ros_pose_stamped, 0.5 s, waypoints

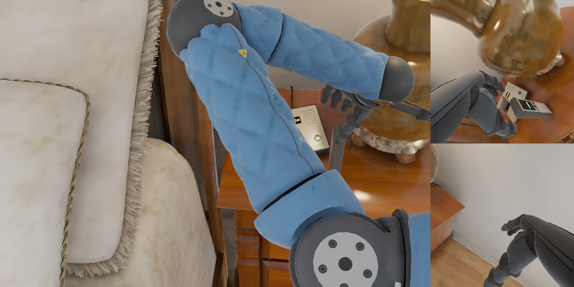R 562 -402 291, 0 0 -100, 100 0 0, 96, tips 17 -13 122, 29 106 124, 6 107 125, -18 107 121. L 540 221 199, 0 34 -94, -100 2 0, 69, tips 17 -4 124, 27 -90 125, 6 -90 125, -17 -91 121. Camera -179 304 906, 66 15 -73, 14 -99 -7
right_pose: {position: {x: 0.5618, y: -0.4020, z: 0.2913}, orientation: {x: -0.707, y: -0.707, z: 0.000, w: 0.001}}
right_gripper: {position: 0.0960}
right_thumb: {thumb_x: 0.0168, thumb_y: -0.0127, thumb_z: 0.1219}
right_index: {index_x: 0.0291, index_y: 0.1059, index_z: 0.1235}
right_middle: {middle_x: 0.0056, middle_y: 0.1070, middle_z: 0.1246}
right_ring: {ring_x: -0.0180, ring_y: 0.1068, ring_z: 0.1211}
left_pose: {position: {x: 0.5398, y: 0.2210, z: 0.1985}, orientation: {x: -0.691, y: 0.702, z: 0.123, w: 0.122}}
left_gripper: {position: 0.0694}
left_thumb: {thumb_x: 0.0168, thumb_y: -0.0041, thumb_z: 0.1237}
left_index: {index_x: 0.0275, index_y: -0.0899, index_z: 0.1252}
left_middle: {middle_x: 0.0056, middle_y: -0.0901, middle_z: 0.1245}
left_ring: {ring_x: -0.0165, ring_y: -0.0906, ring_z: 0.1209}

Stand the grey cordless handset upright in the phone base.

right_pose: {position: {x: 0.5620, y: -0.4020, z: 0.2912}, orientation: {x: -0.707, y: -0.707, z: 0.000, w: 0.001}}
left_pose: {position: {x: 0.5408, y: 0.2185, z: 0.1864}, orientation: {x: -0.691, y: 0.701, z: 0.122, w: 0.125}}
left_gripper: {position: 0.0668}
left_thumb: {thumb_x: 0.0168, thumb_y: -0.0061, thumb_z: 0.1237}
left_index: {index_x: 0.0275, index_y: -0.0889, index_z: 0.1252}
left_middle: {middle_x: 0.0056, middle_y: -0.0871, middle_z: 0.1245}
left_ring: {ring_x: -0.0165, ring_y: -0.0876, ring_z: 0.1209}
